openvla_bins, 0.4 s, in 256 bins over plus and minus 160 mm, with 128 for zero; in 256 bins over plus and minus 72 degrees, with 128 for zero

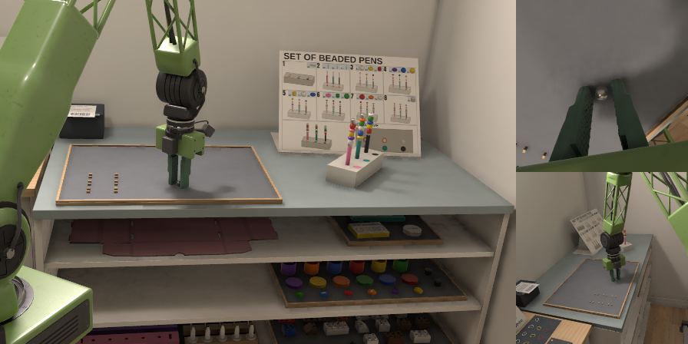R -187 34 1497, -7 93 35, 82 25 -51, 24. Base. Camera 579, 8 -93 -35

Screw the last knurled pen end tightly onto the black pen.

128 128 128 128 128 128 25 128 128 128
